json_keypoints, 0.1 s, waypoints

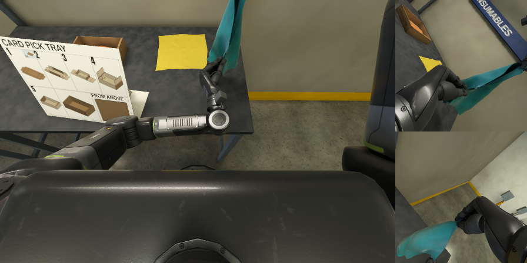R 549 -124 412, -2 -23 -97, 33 -92 21, 0, tips 14 43 124, 23 51 126, 3 48 126, -13 46 122, -28 49 109. L 476 -80 210, 84 -53 13, -53 -85 0, 0, tips 16 -39 126, 23 -53 126, 4 -51 127, -13 -47 122, -28 -49 109. Base. Head 0 66. Camera 61 0 573, 39 0 -92, 0 -100 0
{"right": {"points": [550.6, -96.3, 528.9, 545.4, -114.6, 410.0, 552.1, -132.9, 414.2], "thumb": [13.6, 43.0, 123.9], "index": [22.5, 50.8, 125.8], "middle": [3.2, 47.9, 126.2], "ring": [-12.8, 46.5, 121.6], "little": [-27.8, 48.7, 108.7]}, "left": {"points": [375.5, -16.9, 194.3, 470.8, -88.8, 209.6, 481.5, -71.9, 209.6], "thumb": [15.8, -39.2, 126.4], "index": [22.6, -52.6, 126.3], "middle": [4.3, -50.6, 126.7], "ring": [-12.6, -47.2, 121.7], "little": [-27.9, -49.0, 109.1]}, "base": [0.0, 0.0, 0.000], "head": [0.001, 1.152]}

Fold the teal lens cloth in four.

{"right": {"points": [550.4, -96.9, 528.8, 545.5, -115.3, 409.9, 552.2, -133.7, 414.2], "thumb": [16.3, 59.7, 117.0], "index": [19.9, 36.4, 119.6], "middle": [4.4, 39.8, 121.6], "ring": [-12.8, 47.2, 121.6], "little": [-27.9, 49.2, 109.2]}, "left": {"points": [375.1, -16.9, 194.2, 470.4, -88.9, 209.5, 481.1, -72.0, 209.5], "thumb": [16.5, -61.4, 119.2], "index": [20.0, -38.5, 121.3], "middle": [4.5, -43.9, 123.8], "little": [-27.8, -49.0, 109.1]}, "base": [-0.2, -0.5, 0.000], "head": [0.005, 1.144]}
